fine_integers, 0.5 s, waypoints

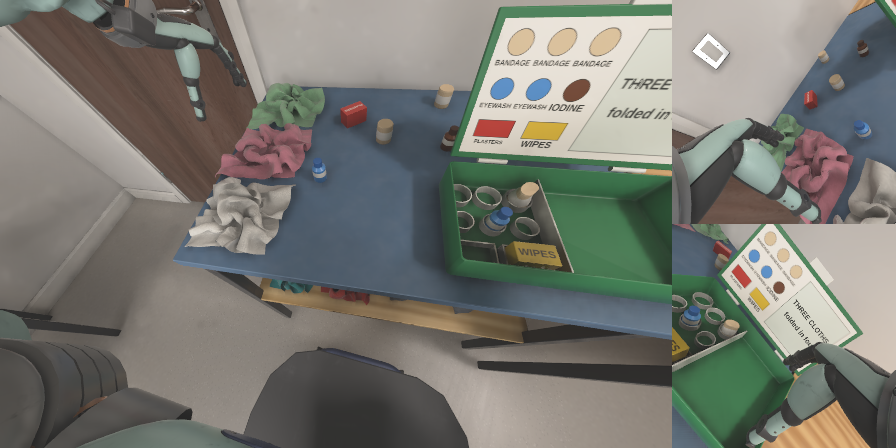R 447 -392 998, 0 -1 -100, 98 18 0, 81, tips 13 -10 103, 18 88 105, 3 89 105. L 516 306 1022, 1 -1 -100, -98 18 -1, 81, tips 13 10 103, 18 -89 104, 3 -90 105. Base. Head 14 43. Camera 214 30 1213, 48 17 -86, 24 -97 -6
44651,-39190,99814,20073,24024,-107,8060,1315,-1024,10328,1804,8802,10463,336,8941,10545,51554,30576,102193,-20160,24082,-118,8060,1271,1030,10332,1783,-8902,10426,343,-8951,10525,0,0,0,2501,7492

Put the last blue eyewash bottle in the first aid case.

45236,-40309,99049,20137,24101,-41,8060,1316,-1017,10386,1799,8906,10494,342,8893,10540,52148,29381,102223,-20199,24045,-5,8060,1270,1030,10332,1784,-8902,10426,343,-8951,10525,5057,-8110,-1349,2432,7466
